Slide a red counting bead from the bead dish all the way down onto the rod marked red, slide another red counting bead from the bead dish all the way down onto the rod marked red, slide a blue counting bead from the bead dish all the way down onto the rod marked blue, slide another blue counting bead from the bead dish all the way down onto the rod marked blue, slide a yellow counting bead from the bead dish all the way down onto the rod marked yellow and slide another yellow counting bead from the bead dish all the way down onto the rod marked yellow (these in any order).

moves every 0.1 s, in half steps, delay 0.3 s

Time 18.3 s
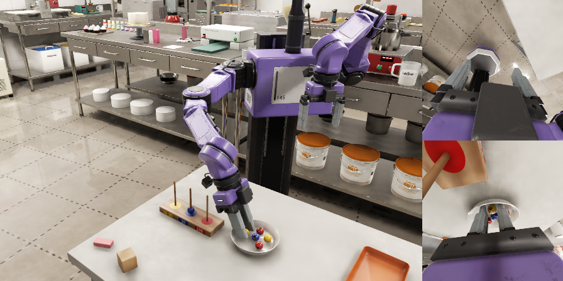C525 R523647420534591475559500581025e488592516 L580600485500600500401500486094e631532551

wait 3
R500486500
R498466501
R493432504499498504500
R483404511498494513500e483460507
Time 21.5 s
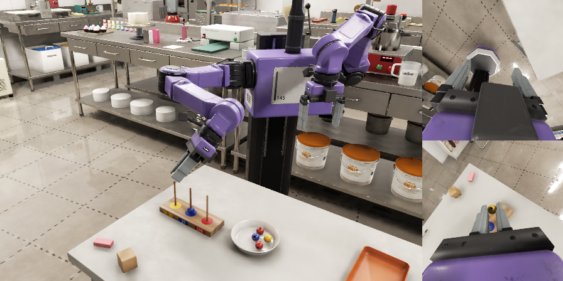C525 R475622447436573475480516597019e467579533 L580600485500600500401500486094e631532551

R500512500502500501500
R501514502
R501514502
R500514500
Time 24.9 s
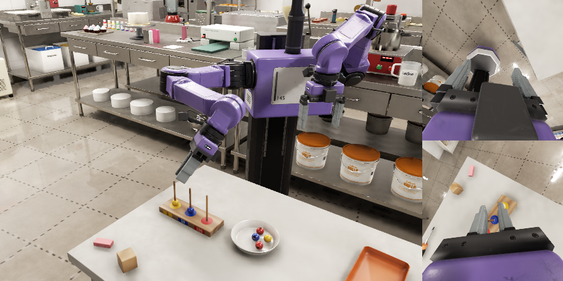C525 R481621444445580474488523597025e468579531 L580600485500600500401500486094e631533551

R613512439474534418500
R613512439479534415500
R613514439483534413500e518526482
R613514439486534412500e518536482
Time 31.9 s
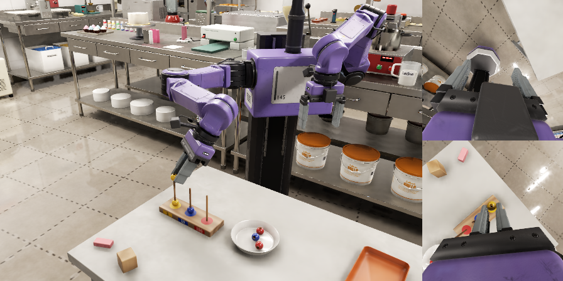C525 R477624448448585490464489593019e469580530 L580600485500600500401500486094e631532551

R500508500
hold
hold
hold
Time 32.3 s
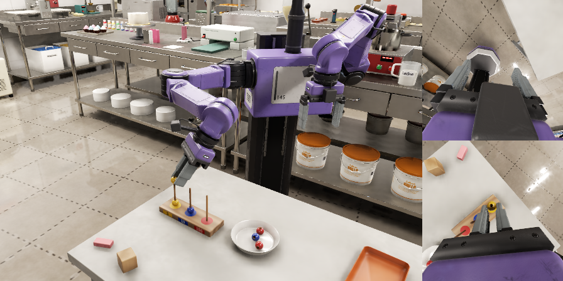C525 R477627448448585490464489593019e469581530 L580600485500600500401500486094e631532551

R500508500
R500518500
R500538500
R500552500
R500552500
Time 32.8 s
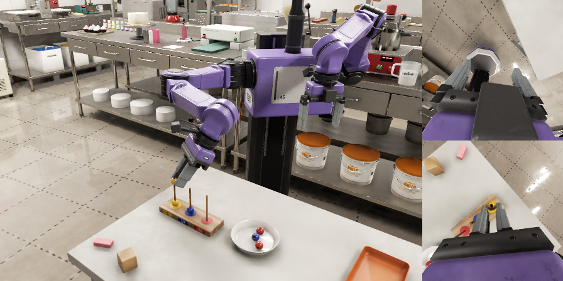C525 R477627448448585490464489593019e469581530 L580600485500600500401500486094e631532551

R500544500500500500510
R501526502500500500506
hold
hold
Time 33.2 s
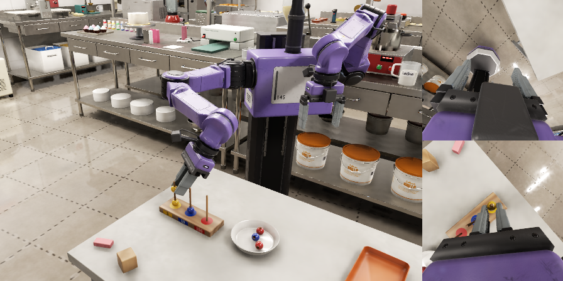C525 R477635448447585490464489593019e469583529 L580600485500600500401500486094e631532551

hold
R500500500
hold
hold
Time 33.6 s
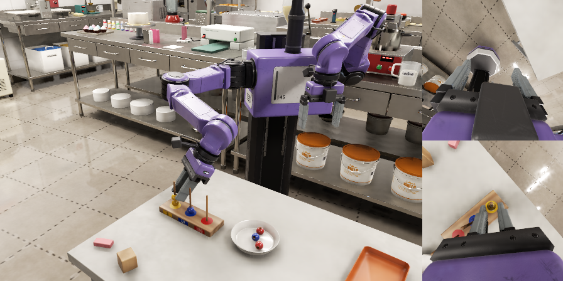C525 R477638448447585490464489593025e469584529 L580600485500600500401500486094e631532551

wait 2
R500486500
R500468500e500494500
R500436500e499488502
R504412499498502499500
R512408492489510497500
R526420482477522492500
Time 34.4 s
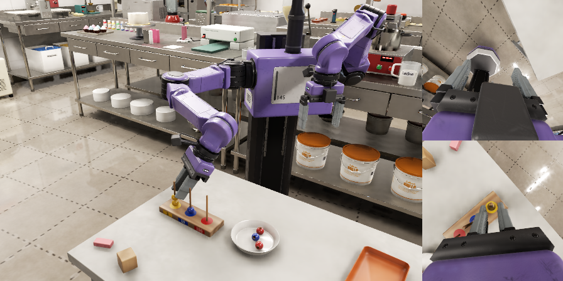C525 R477635448448585490464489593025e469583529 L580600485500600500401500486094e631532551

R540444467462538486500
R554466457452550479500
R562484450444556473500
R564494448441560470500e520504482
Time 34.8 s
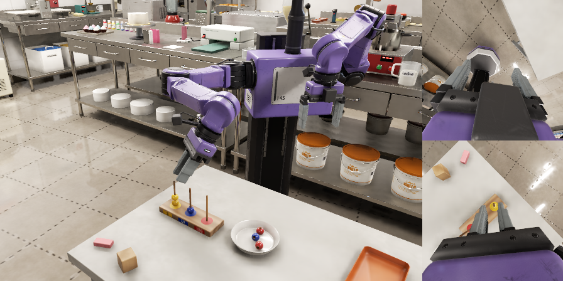C525 R479621447449585487470497595025e470579529 L580600485500600500401500486094e631533551

R566502447442560465500
R566508447443562463500
R568512447444562460500
R568514447446560458500
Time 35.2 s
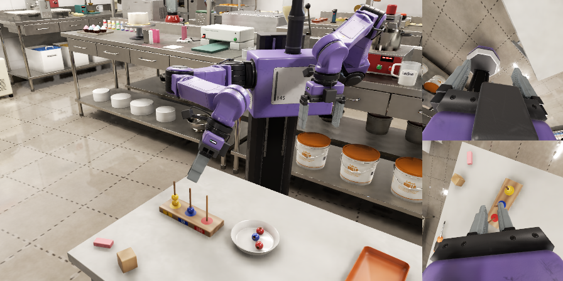C525 R489618438456586475504529596025e473577526 L580600485500600500401500486094e631533551

R570514448448560457500
R568514448449560455500
R568514448450560450500e522514483
R568516447451558448500e521520485
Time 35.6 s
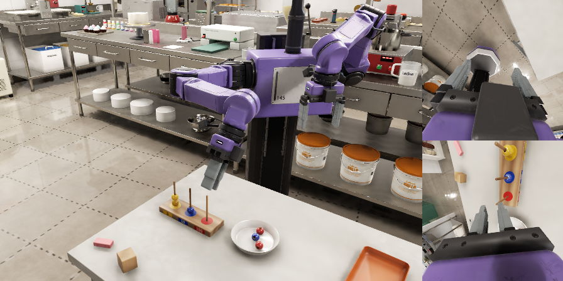C525 R500620429464585462544551574025e477578523 L580600485500600500401500486094e631532551

R568518447454556445500e524522482
R568520447456556444500e526520484
R568524447458556442500e528524483
R568532448457554440500
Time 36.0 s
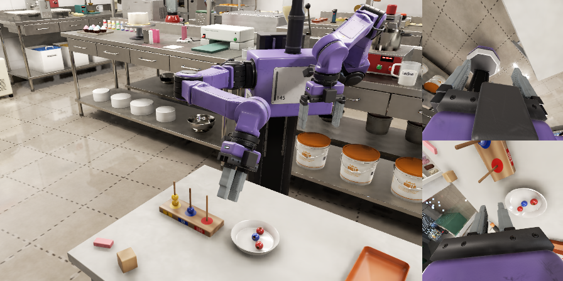C525 R512623420473581448582548533025e482581519 L580600485500600500401500486094e631532551

R562544450461550441500
R558554456465544446500
R540556467475530459500
R525548480484518475500
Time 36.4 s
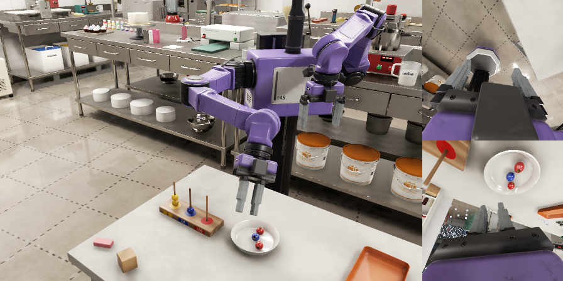C525 R522627412480576438597525499025e486583517 L580600485500600500401500486094e631532551

R510532493
R504516499496502495500
hold
hold
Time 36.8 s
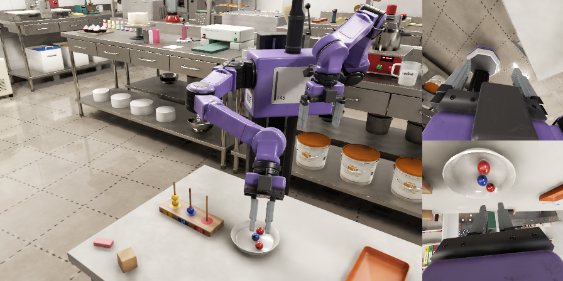C525 R529635406485571431598501480025e491588514 L580600485500600500401500486094e631532551

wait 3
R500510500
R500522500
R500538500
R499546498501500502500
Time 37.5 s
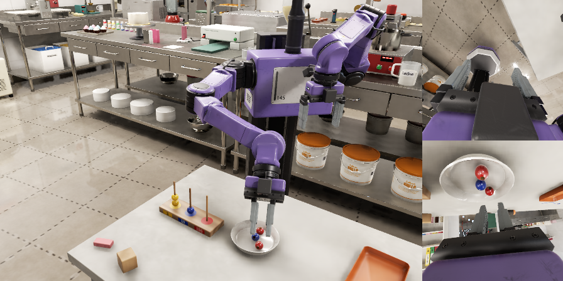C525 R529636406486571431598500480025e491589515 L580600485500600500401500486094e631532551

R500542500e508522498
R500532500
R501518502
hold
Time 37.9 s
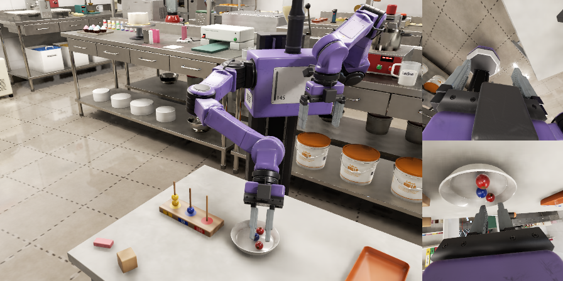C525 R529642406486571431598500480025e492591514 L580600485500600500401500486094e631532551

hold
R500500500500500500488
hold
hold
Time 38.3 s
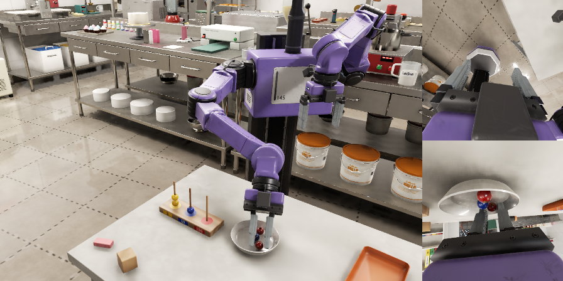C525 R529646406485571431598501480025e492593514 L580600485500600500401500486094e631532551

hold
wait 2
R500482500
R498466501501498502500
R493448506506492515500
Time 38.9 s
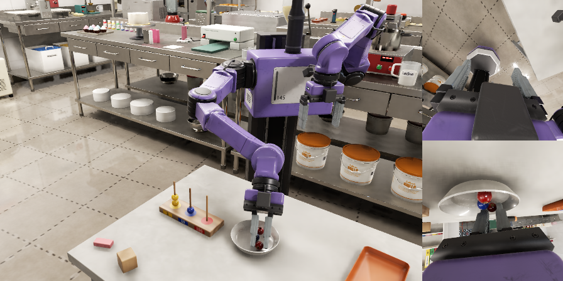C525 R529646406485571431598501480019e492593514 L580600485500600500401500486094e631532551

R485442513515482529500
R477442519525470549500
R468450524533462563500e506472498
R465460529538456570500
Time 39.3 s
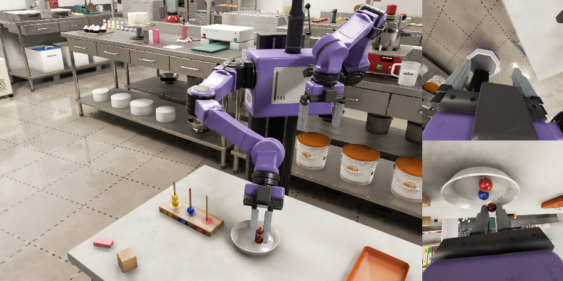C525 R528639407484572432598507484019e491589514 L580600485500600500401500486094e631532551

R461468530543452573500
R461472530546450572500
R459474531550450571500
R462476532553450568500
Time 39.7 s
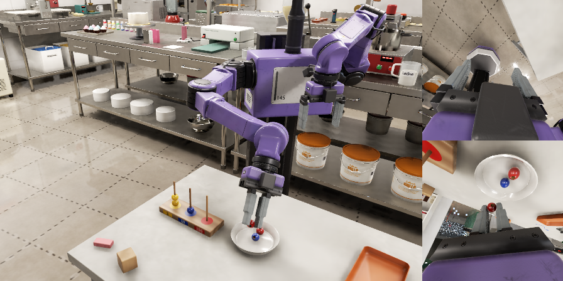C525 R522632411471576441589543512019e492585514 L580600485500600500401500486094e631532551

R462478532555450567500e521486492
R462480532559450564500e521492492
R461480530562450561500e519496494
R461482530563452558500
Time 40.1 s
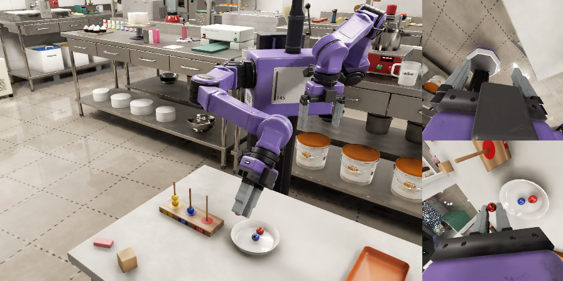C525 R516627417457577453559564550019e495581513 L580600485500600500401500486094e631532551

R461482530567452555500
R462484532568454553500
R462484532572454552500
R462486532573456549500e514502498
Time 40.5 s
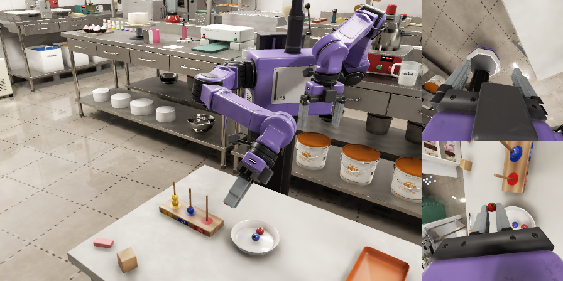C525 R510625421444575464523556579019e497580512 L580600485500600500401500486094e631532551

R461488530574456547500e512508497
R463492530575460540500
R466498527570464538500
R473506523557474529500
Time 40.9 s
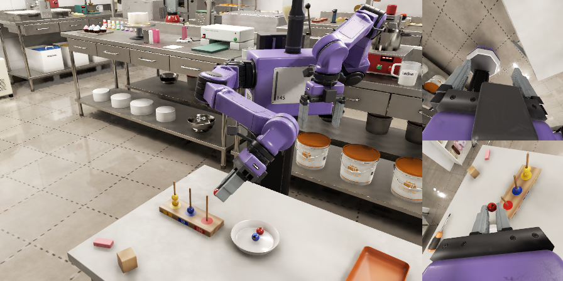C525 R503622427429567478484515598019e500579511 L580600485500600500401500486094e631532551

R482512516539482520500
R490510509522490510500
R495506504
hold
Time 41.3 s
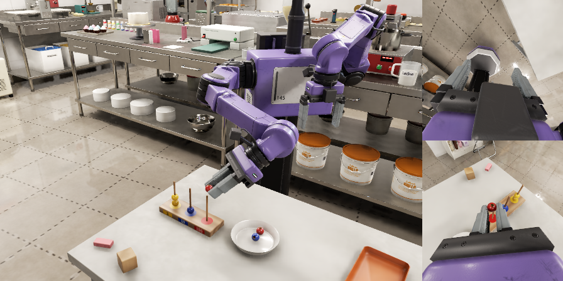C525 R498622431421560487469479593019e501580511 L580600485500600500401500486094e631532551

hold
hold
hold
hold
hold
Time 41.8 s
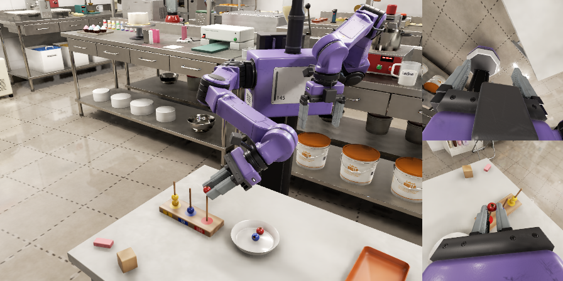C525 R497623431420559488466473590019e501581511 L580600485500600500401500486094e631532551

hold
R500500500
R500502500502502499500
R500506500
R502510499
R502514499
R500514500
R500514500
R501514502
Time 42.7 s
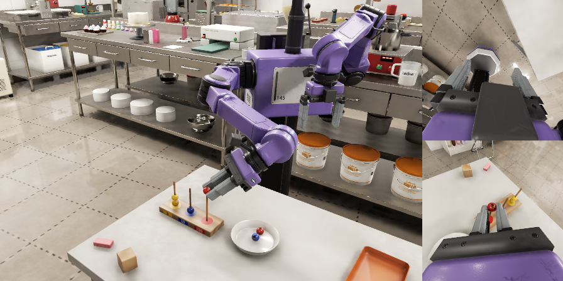C525 R497624431420559489467472590019e502581511 L580600485500600500401500486094e631532551

R501512502
hold
R500504500
hold
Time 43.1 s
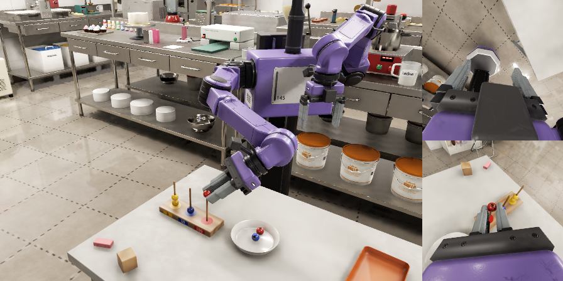C525 R497627431420559489467472590019e503582510 L580600485500600500401500486094e631532551

hold
hold
R500508500
R500520500e497516503
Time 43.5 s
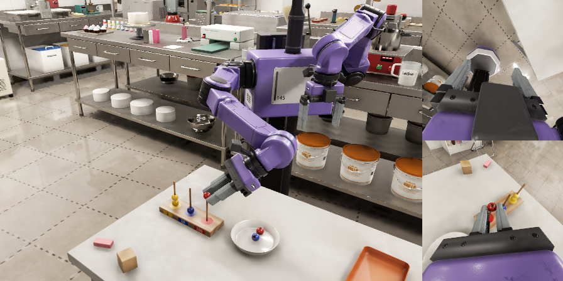C525 R498628431420559489467472590019e503583510 L580600485500600500401500486094e631532551

R500542500
R500558500
R500562500
R500550500500498500510
R501530502499498498506
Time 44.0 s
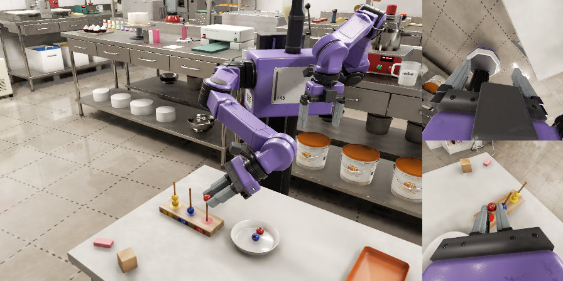C525 R498631431420559489467472590019e503585510 L580600485500600500401500486094e631532551

R502514501
hold
R500502500
hold
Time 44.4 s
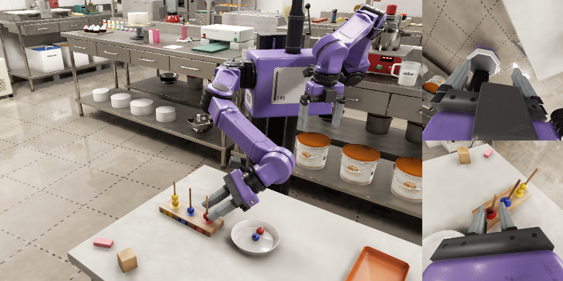C525 R498640431420559489467472590025e504588510 L580600485500600500401500486094e631532551

hold
hold
R500486500
R500470500
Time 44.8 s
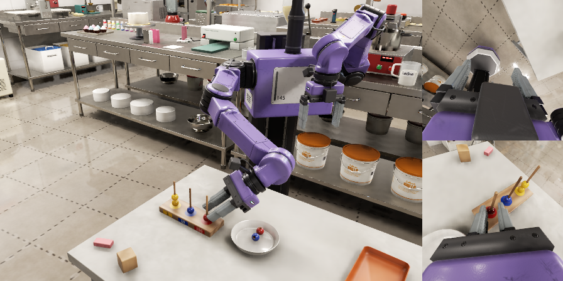C525 R498640431420560489466472590025e504588510 L580600485500600500401500486094e631532551

R502440499e490476503
R506416500501500498500e490470503
R524406495505494488500
R543418491508486477500
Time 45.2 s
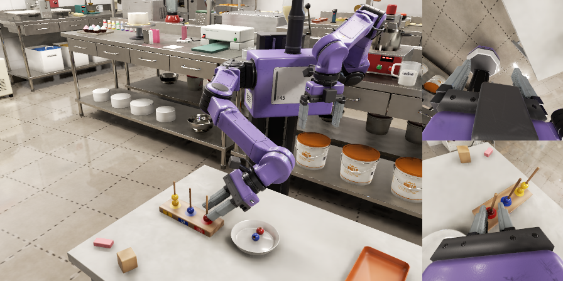C525 R498638431420560489466472590025e503587510 L580600485500600500401500486094e631532551

R573452485512476463500
R599490481512466450500
R617528478514458442500e499506502
R624552474511454438500e498522501
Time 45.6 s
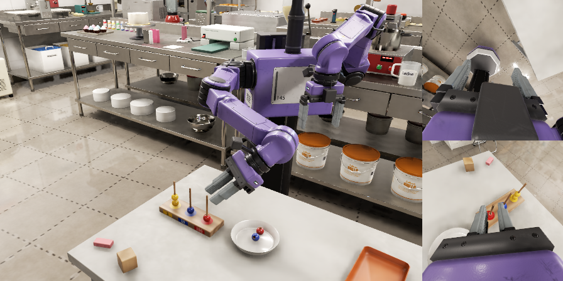C525 R501625431424564488462472588025e502582511 L580600485500600500401500486094e631532551

R616566476506454442500e490536501
R602568478502458449500
R575558484499468463500
R547544490499480475500
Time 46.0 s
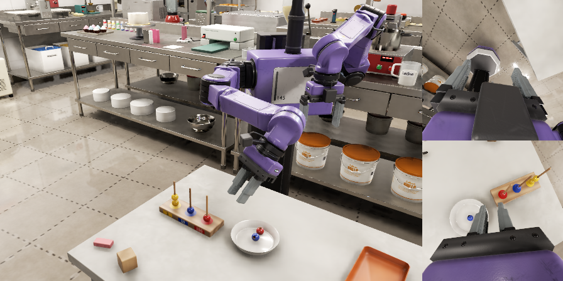C525 R518626427450584480437481576025e503581511 L580600485500600500401500486094e631533551

R524528495
hold
R502506499499498498500
hold
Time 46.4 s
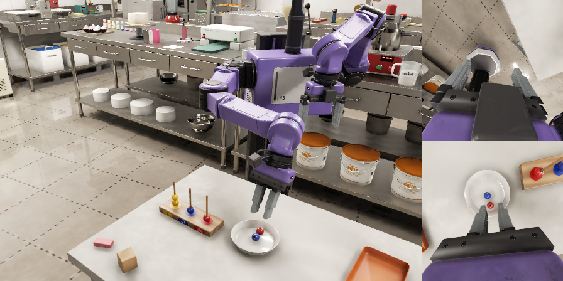C525 R532636424476593473421497561025e502586511 L580600485500600500401500486094e631532551

hold
hold
hold
R494508493500494500500
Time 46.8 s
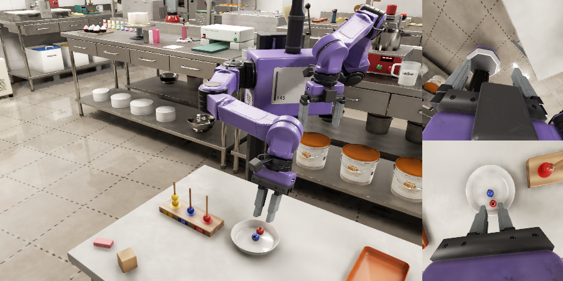C525 R533638424479594473420500560025e501587511 L580600485500600500401500486094e631532551

R487518485500488500500
R484534482500486500500
R487544483500486500500
R493544490
R496534495
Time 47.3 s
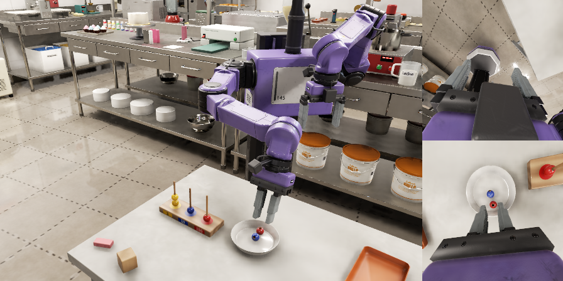C525 R532639423480594472418500558025e501587511 L580600485500600500401500486094e631532551

R499520498
hold
hold
R500500500499500498488
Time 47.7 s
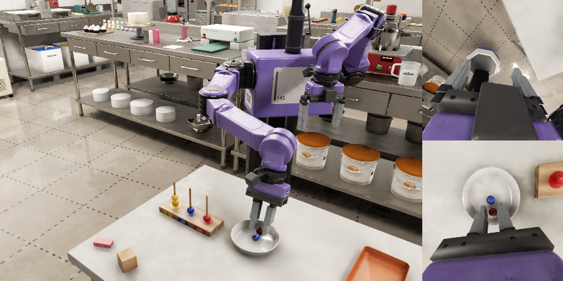C525 R531646421481594471415499553025e502590511 L580600485500600500401500486094e631532551

hold
hold
hold
R500498500500500500494
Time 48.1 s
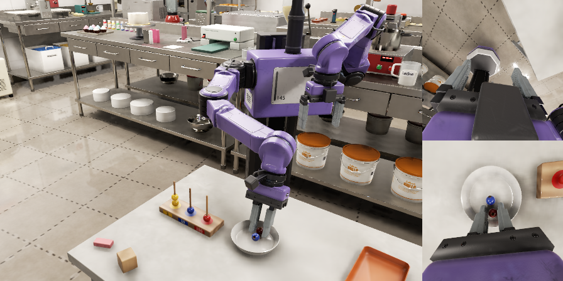C525 R530647420482594471415500553019e502591511 L580600485500600500401500486094e631532551

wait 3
R501486502
R499470502e494494502
R487440504e486482502
R469416509e471472507
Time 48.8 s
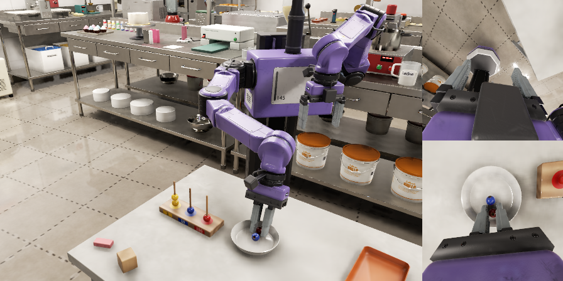C525 R530647420482594471415500553019e501591511 L580600485500600500401500486094e631532551

R438404514e449462517
R411404522502500501500e435464526
R387414527e424468533
R376424531e420476540
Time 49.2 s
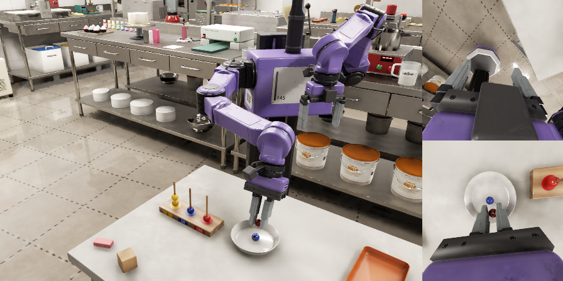C525 R529639421482594471415500553019e499588511 L580600485500600500401500486094e631532551

R379444530504500499500e430484538
R392464528e438494537
R423490521
R452508512
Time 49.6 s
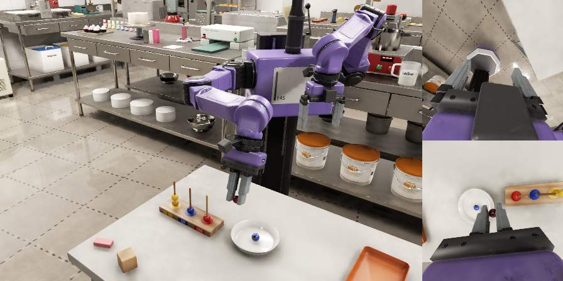C525 R512624425482594471415500553019e487583516 L580600485500600500401500486094e631532551

hold
hold
R498502501
hold
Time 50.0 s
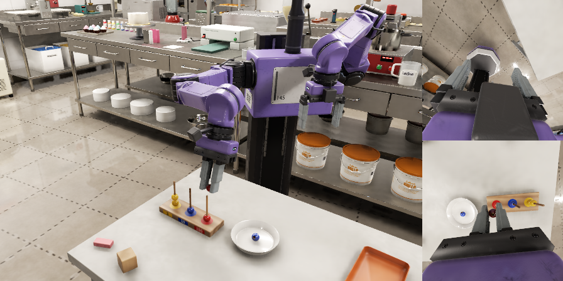C525 R498620429483595472415500553019e479582522 L580600485500600500401500486094e631532551

hold
hold
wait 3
R500502500499500504500
R500504500498502509500
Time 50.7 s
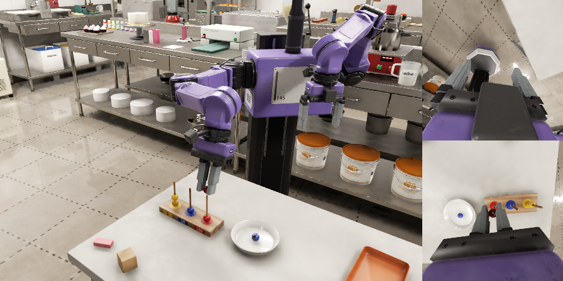C525 R497622429482595473415499553019e478583522 L580600485500600500401500486094e631532551

R499508498499502511500
R500510500
R500512500
R500514500
R500514500
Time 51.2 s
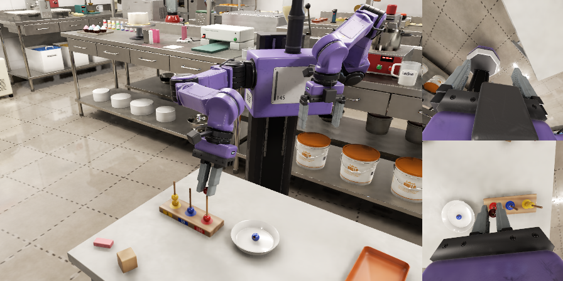C525 R497622429478594472415496553019e478583522 L580600485500600500401500486094e631532551

R500514500
R500512500
hold
hold
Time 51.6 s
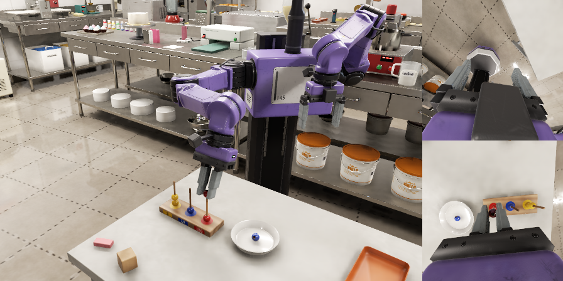C525 R497625429477593472416495553019e478583522 L580600485500600500401500486094e631532551

hold
hold
R500510500
R501520502
R501542502
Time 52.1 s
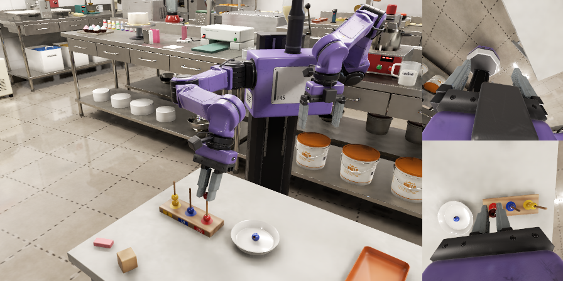C525 R496626429478593472416495553019e478584522 L580600485500600500401500486094e631532551

R500558500
R500560500
R500550500500500500510
R500530500500500500506e499516502
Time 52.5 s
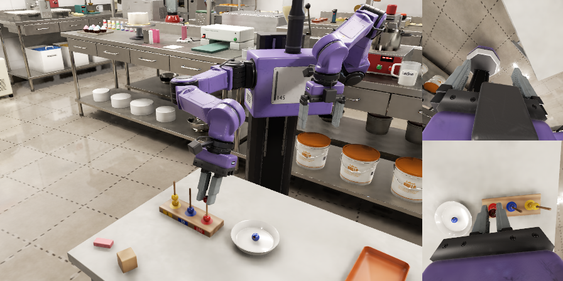C525 R496630429477593472416495554019e478584522 L580600485500600500401500486094e631532551

hold
R502504499
hold
hold
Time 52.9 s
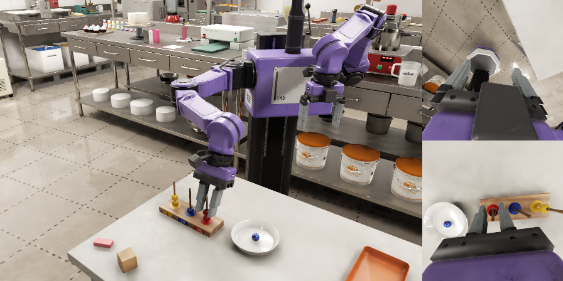C525 R496638429477593473416495554025e478587522 L580600485500600500401500486094e631532551

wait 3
R501484502
R501462502
R500422500
R502390499e509462495
